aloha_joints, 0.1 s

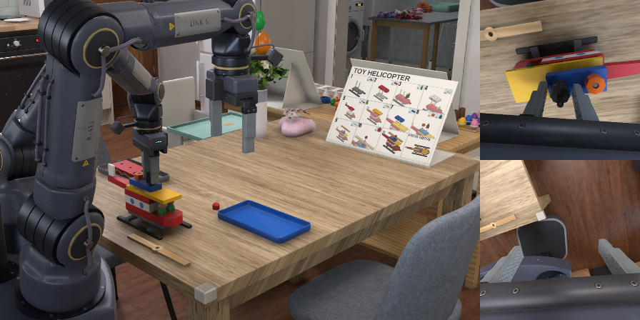R joints -24 5 -6 90 -19 91 19, 385 -204 357, 0 0 -100, 0 -100 0, 110. L joints -55 53 -85 113 41 58 137, 401 250 133, 0 0 -100, -3 100 0, 36. Torso joints 465. Base. Camera -161 -1186 693, 47 82 -32, 87 -50 0
[-0.964, 0.917, -1.491, 1.979, 0.722, 1.006, 2.388, 0.33, -0.418, 0.093, -0.099, 1.577, -0.323, 1.585, 0.332, 1.00, 0.465, 0.000, 0.000, 0.000]

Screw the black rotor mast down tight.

[-0.971, 1.004, -1.559, 1.980, 0.813, 1.068, 2.702, 0.14, -0.418, 0.093, -0.099, 1.577, -0.323, 1.585, 0.332, 1.00, 0.465, 0.000, 0.000, 0.000]
